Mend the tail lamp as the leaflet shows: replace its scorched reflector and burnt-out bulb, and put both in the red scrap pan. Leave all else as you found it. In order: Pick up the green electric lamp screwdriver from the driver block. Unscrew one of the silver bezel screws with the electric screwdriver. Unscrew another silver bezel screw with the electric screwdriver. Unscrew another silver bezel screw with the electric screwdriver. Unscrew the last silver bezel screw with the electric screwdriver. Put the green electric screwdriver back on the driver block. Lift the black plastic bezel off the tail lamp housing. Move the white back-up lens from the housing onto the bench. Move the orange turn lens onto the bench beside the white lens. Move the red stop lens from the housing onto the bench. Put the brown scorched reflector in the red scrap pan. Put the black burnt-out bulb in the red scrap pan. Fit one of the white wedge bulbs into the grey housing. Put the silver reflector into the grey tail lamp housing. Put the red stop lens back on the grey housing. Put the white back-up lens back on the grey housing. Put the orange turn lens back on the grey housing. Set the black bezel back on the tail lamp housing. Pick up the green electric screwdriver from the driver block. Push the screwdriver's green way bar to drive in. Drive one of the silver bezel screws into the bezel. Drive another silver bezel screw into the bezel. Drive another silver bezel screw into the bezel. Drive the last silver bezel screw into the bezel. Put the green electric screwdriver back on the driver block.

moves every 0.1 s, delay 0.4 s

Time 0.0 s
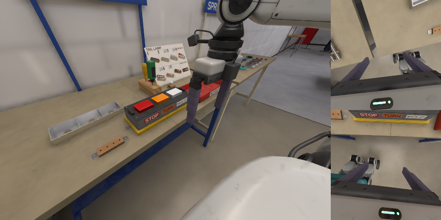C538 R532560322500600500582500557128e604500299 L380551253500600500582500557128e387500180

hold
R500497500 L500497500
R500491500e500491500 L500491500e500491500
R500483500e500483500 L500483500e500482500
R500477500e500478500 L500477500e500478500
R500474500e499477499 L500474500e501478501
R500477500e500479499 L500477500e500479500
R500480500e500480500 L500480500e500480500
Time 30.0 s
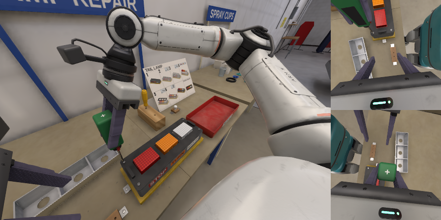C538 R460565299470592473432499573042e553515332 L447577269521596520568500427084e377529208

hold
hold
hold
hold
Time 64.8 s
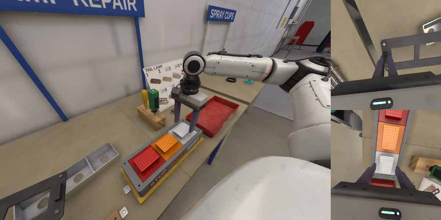C538 R520591338500600500432500573072e594529323 L355592232500600500585500553011e380537162

R500521500
R500518500
R500510500500499500500
R500503500
R500500500500500500500
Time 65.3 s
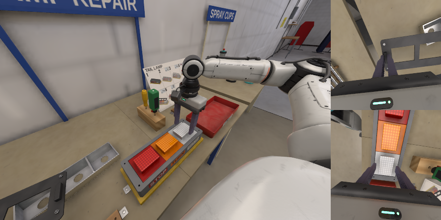C538 R520595338500600500432500573072e594530323 L355592232500600500585500553011e380537162

R500500500500500500478
hold
hold
hold
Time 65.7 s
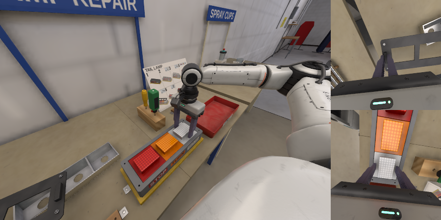C538 R520600338500600500431500573072e594531323 L355592232500600500585500553011e380537162

hold
hold
hold
R500500500500500500493
R500500500500500500504
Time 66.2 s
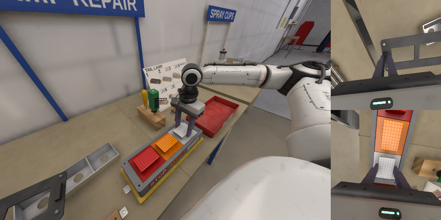C538 R520600339500600500431500573055e594531323 L355592232500600500585500553011e380537162

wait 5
R500491500
R500482500
R500478500
R498478500500501500500e497490500
R489480501500506500500
R478484502500512500500
R467489503500515500500
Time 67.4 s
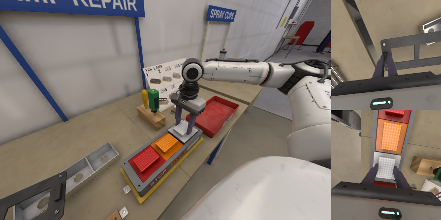C538 R520595339500600500431500573055e594530323 L355592232500600500585500553011e380537162

R459492503500516500500
R455496503500516500500
R452499504500516501500e454488511
R451503504500515501500e454489508
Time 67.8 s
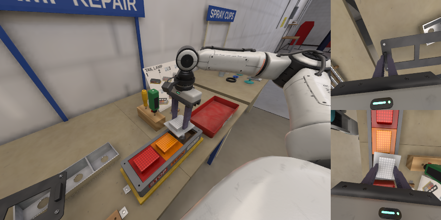C538 R513587339500600500441500581055e589526325 L355592232500600500585500553011e380537162

R452506504501513501500
R453511504501511501500
R455516504500509501500
R458522504500508501500
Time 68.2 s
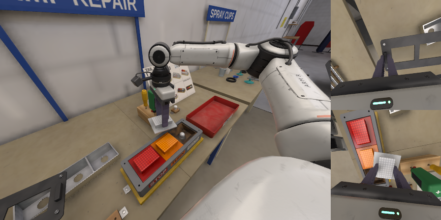C538 R493586341500600499462501593055e570520331 L355591232500600500585500553011e380537162

R462528504501507501500
R471535503501505501500e469514499
R479538502501503501500e477515499 Le500497500
R489534502e487514500
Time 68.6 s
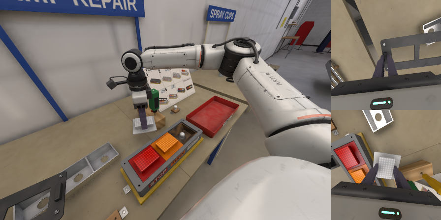C538 R473591342500600499478501598055e549519334 L355591232500600500585500553011e380537162

R496527501e494512501
R499515500e498507501
R500504500500500500500e499504501
R501500500e500501500
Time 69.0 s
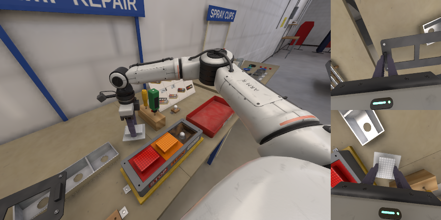C538 R461604343500600500485500599055e535525333 L355591232500600500585500553011e380536162

hold
hold
hold
hold
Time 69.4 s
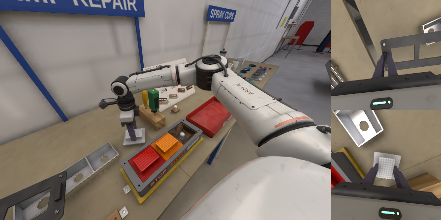C538 R460612343500600500485500599055e533529334 L355592232500600500585500553011e380536162

R500506500
R500512500
R500513500
R500509500500500500513
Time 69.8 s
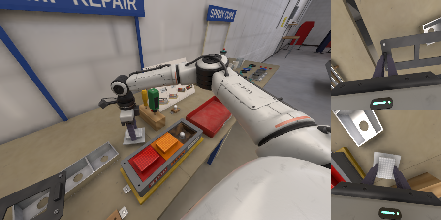C538 R460611343500600500485500599055e533529333 L355591232500600500585500553011e380536162

hold
R500501500
hold
hold
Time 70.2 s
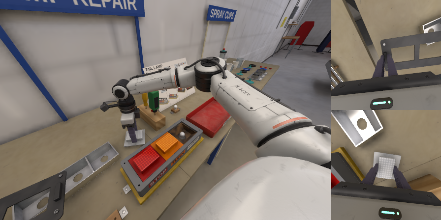C538 R460616343500600500485500599055e533531334 L355591232500600500585500553011e380536162

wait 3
R500487500
R501473499500499501500
R505463497499494503500
R512460494499489504504e525482502
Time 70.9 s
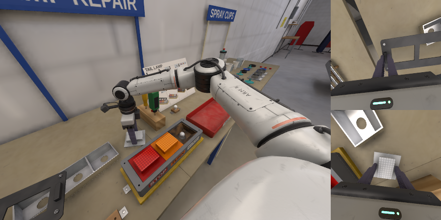C538 R460617343500600500485500599068e533531334 L355591232500600500585500553011e380536162

R521463488499486505500e536482502
R529469483498486506500e544487501
R536476480497486505500e549493499
R539481479497485505500
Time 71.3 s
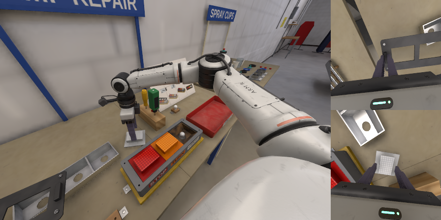C538 R461607343498600500481500598068e536527334 L355591232500600500585500553011e380536162

R541486477496485505500
R542490477496486504500
R542496477496486504500
R539500478496486504500
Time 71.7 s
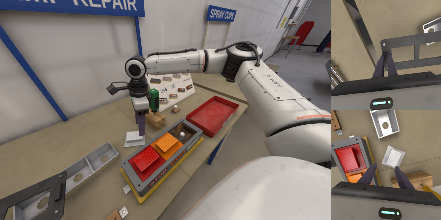C538 R473593336490599496461499592068e555521334 L355591232500600500585500553011e380536162

R531505483497489503500
R521508488497492501500e523506491
R511506493498496500500
hold
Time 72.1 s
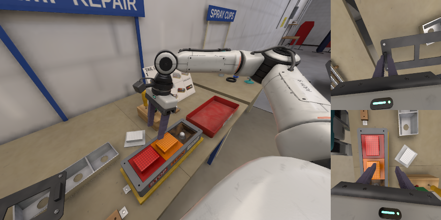C538 R491588326483598489442499581072e577525330 L355591232500600500585500553011e380536162

hold
hold
R501510500
R501519499
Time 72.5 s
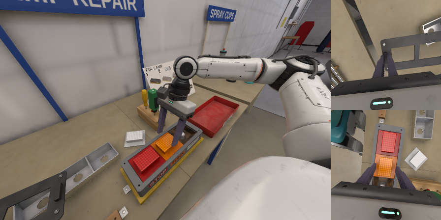C538 R501590321482597484432499573072e588529326 L355591232500600500585500553011e380536162

R500521500499499500500
R500517501
R500510500500500500500
hold
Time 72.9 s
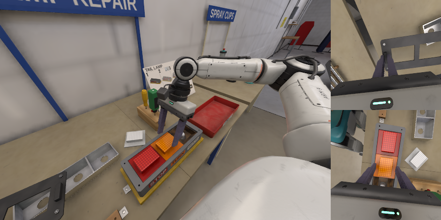C538 R501592321482597483432500573072e588529326 L355591232500600500585500553011e380536162

hold
R500500500500500500478
hold
hold
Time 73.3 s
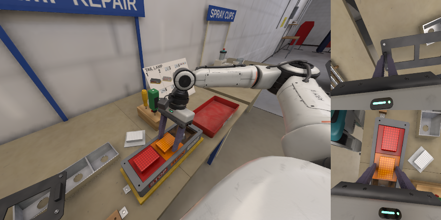C538 R501599320482597482431501573072e588532327 L355591232500600500585500553011e380536162

hold
hold
hold
hold
R500500500500500500493
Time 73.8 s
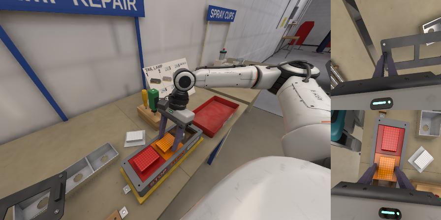C538 R501599320482597483432500573068e588532327 L355591232500600500585500553011e380536162

hold
R500500500500500500504
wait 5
R500492500
R500483500
R501478500
R498476501500501500500
R485478507500506500500
R470483513500511500500e475484509
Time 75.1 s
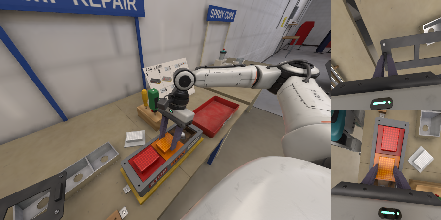C538 R501599321482597483432501573055e588531327 L355591232500600500585500553011e380536162

R459493519500514500500
R453501522500515500500
R451507523500516500500
R450509524501517501500
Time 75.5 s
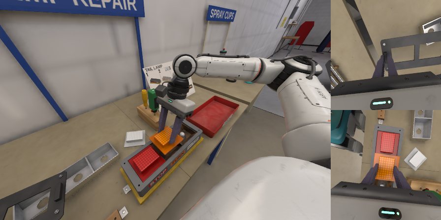C538 R498588322481597484435500576055e586528328 L355591232500600500585500553011e380536162

R451512524501517501500e457498506
R451514523501516501500e456499503
R452516523501516501500e455503501
R453517523501516501500e454507499
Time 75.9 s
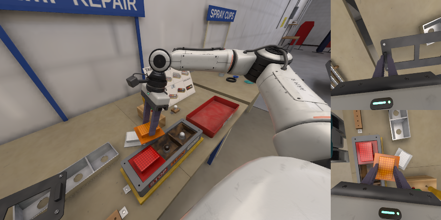C538 R482587330480597486450502587055e568524333 L355591232500600500585500553011e380536162

R453519523501516501500e453510496
R454521523501517501500e452514493
R456524522501516501500e454514489
R460525520501515501500e456516486
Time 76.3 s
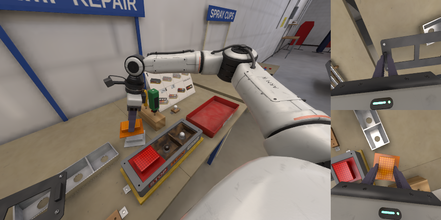C538 R457593341477597493476501597055e548524335 L355591232500600500585500553011e380536162

R471525515501513500500
R482523510501510500500
R492514506
R498505502501502501500
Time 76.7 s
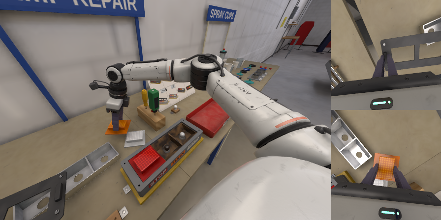C538 R437602351476597499500501600055e526529331 L355591232500600500585500553011e380536162

hold
hold
R500506500500499500500
R501512500
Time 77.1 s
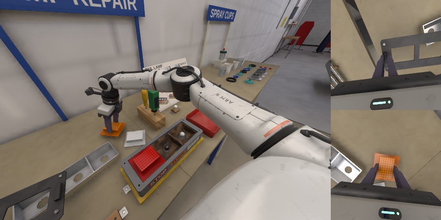C538 R428610355476597503514501599055e515535327 L355591232500600500585500553011e380536162

R501512500
R500508500500500500513
R500504500
hold
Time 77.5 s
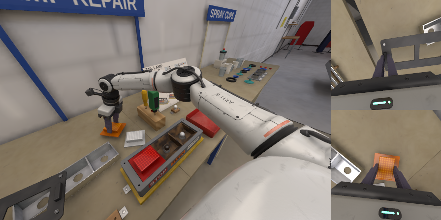C538 R428611355475597504515500599055e515536327 L355591232500600500585500553011e380536162

R500500500
hold
hold
hold
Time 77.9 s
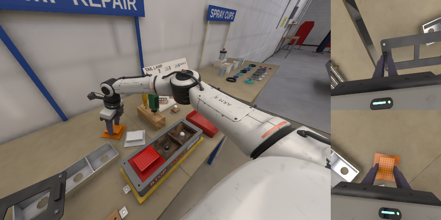C538 R428616355475597504515500599055e515538327 L355591232500600500585500553011e380536162

hold
R503489499
R508477497500499500500
R518472487500493498500
R527474475499486496504e525478509
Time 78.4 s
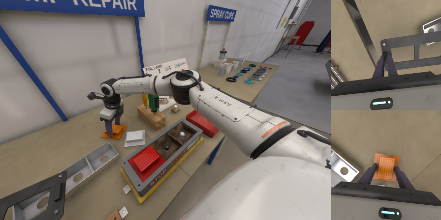C538 R428616355475597504515500599068e515538327 L355591232500600500585500553011e380536162

R534476468499483495500e530475508
R537478464500482495500
R539480462500482494500
R539480462500481494500
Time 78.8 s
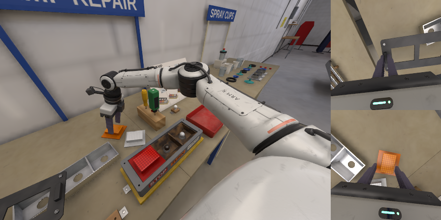C538 R434607351477597502507500600068e520533329 L355591232500600500585500553011e380536162

R539482461501481494500e525484501
R539483461501481494500e522483499
R540485461501481494500e522487499
R540487461501482494500e520488498
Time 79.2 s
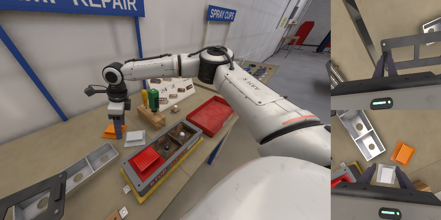C538 R450597336484599498480499598072e534524333 L355591232500600500585500553011e380536162

R539490461502482494500
R537495463502482495500
R530504471501485496500
R520510481501489497500
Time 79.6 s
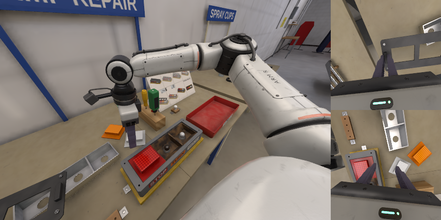C538 R467590319492600497454499589072e545517333 L355591232500600500585500553011e380536162

R510508490
R503503497500498499500
hold
R500500500
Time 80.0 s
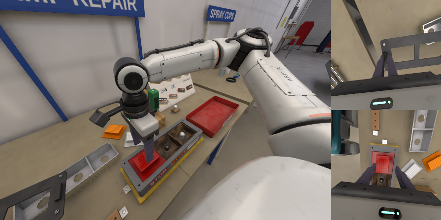C538 R481589305498600500434499575072e552514332 L355591232500600500585500553011e380536162

R500502499
R500510499499500499500
R500518499e497504502
R500520500
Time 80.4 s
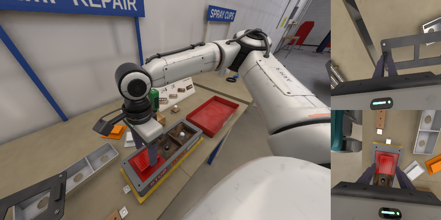C538 R483591304499600500432499573072e552515332 L355591232500600500585500553011e380536162

R500517500
R500511500
hold
hold
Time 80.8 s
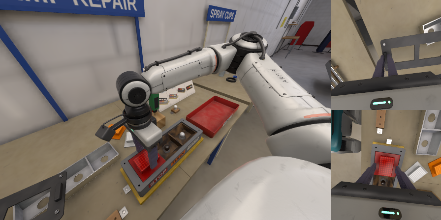C538 R483596303500600499432501573072e551516333 L355591232500600500585500553011e380536162

R500499500500500500478
hold
hold
hold
hold
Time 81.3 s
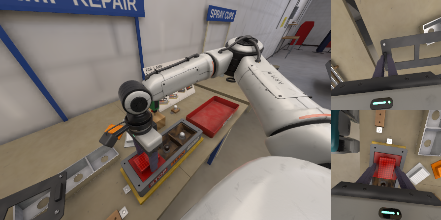C538 R483600303500600499432501573072e550518333 L355591232500600500585500553011e380536162

hold
hold
R500500500500500500493
hold
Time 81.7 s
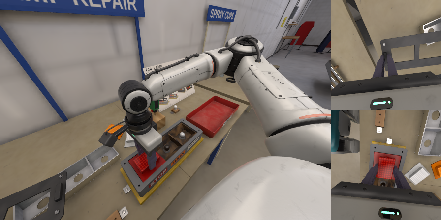C538 R483600303500600499432501573055e550518333 L355591232500600500585500553011e380536162

R500500500500500500504
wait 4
R501490500 L493489493
R498480499 L485479486
R486476491 L484476484
R472478484 L485480486
R462484479e457486489 L491488491
R456491476e452489486 L497496497500500499500
R455498474e451495484
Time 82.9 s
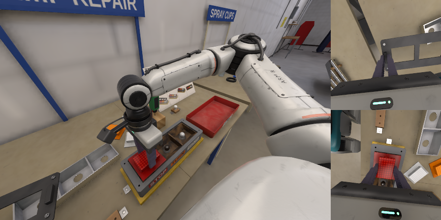C538 R482596303500600499432501573055e550517333 L351587229500600500585500553011e380536161

R455505474
R457516475
R461525478
R469535484
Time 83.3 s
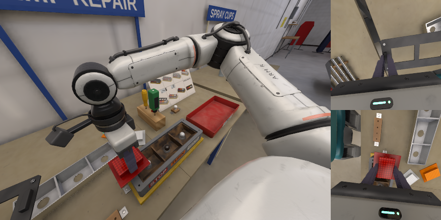C538 R467588295501600500431501573055e533511328 L347581225500600500585500553011e381535161

R478541489e475519490
R488539494501501502500
R496530498
R500517500
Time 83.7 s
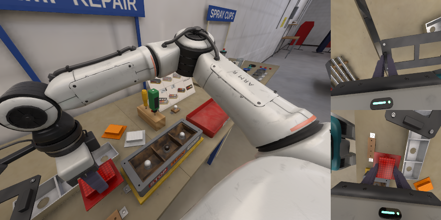C538 R450593285502600499432501573055e512515321 L347581225500600500585500553011e381535161

hold
hold
R500500500
R500501500
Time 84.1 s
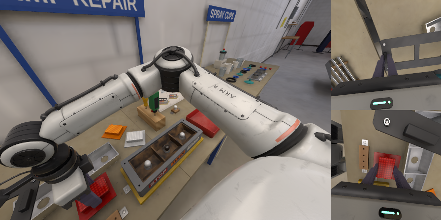C538 R442611280500600500432500573055e504523318 L347582225500600500585500553011e381535161

R501507500499499500500
R501512500
R501511500
R500508500500500500513
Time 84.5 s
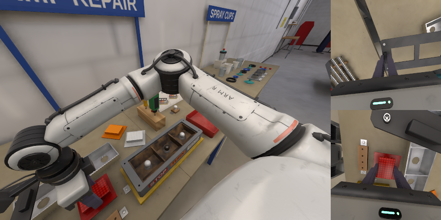C538 R442612280500600500432500573055e504524318 L347581225500600500585500553011e380535161

R500504500
hold
hold
hold
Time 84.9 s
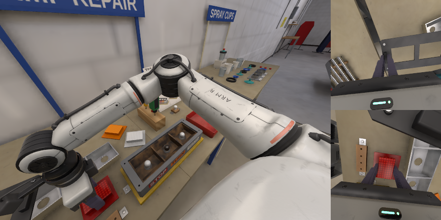C538 R442616280500600499432500573055e504526318 L347581225500600500585500553011e381535161

R500500500
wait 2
R500487500
R500474500500501500500
R502471502500507500500e506481499
R506475503500514500500
